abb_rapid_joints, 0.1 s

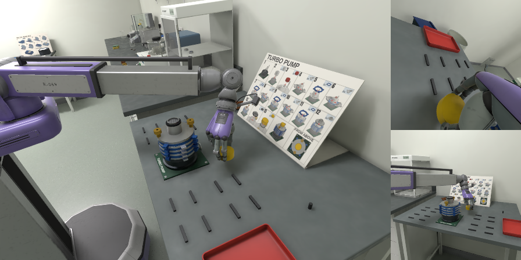R joints 37 85 298 -34 -99 112, 581 -534 65, 0 0 -100, -87 -50 0, 49, tips 16 15 122, 24 78 123, 5 79 123, -8 29 66, -16 31 57. Torso joints 689. Base. Camera 234 -969 516, 41 73 -54, 83 -55 -11
MoveAbsJ [37.0,84.7,298.1,-33.8,-99.3,112.1], vmax, fine, tool0;
g_MoveTo 49.2;
Set_thumb [15.8,14.6,122.5];
Set_index [24.0,78.5,123.0];
Set_middle [5.4,79.2,122.9];
Set_ring [-8.2,28.7,66.4];
Set_little [-16.3,30.8,57.1];
Set_torso [688.7];
Set_base [0.0,0.0,0.0];

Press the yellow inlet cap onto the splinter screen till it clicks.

MoveAbsJ [36.9,87.5,294.6,-34.1,-101.7,110.5], vmax, fine, tool0;
g_MoveTo 34.5;
Set_thumb [19.7,59.4,104.1];
Set_index [21.6,54.7,118.6];
Set_middle [5.1,53.4,113.9];
Set_ring [-8.2,28.4,63.3];
Set_little [-16.7,31.2,57.0];
Set_base [0.1,0.0,0.0];
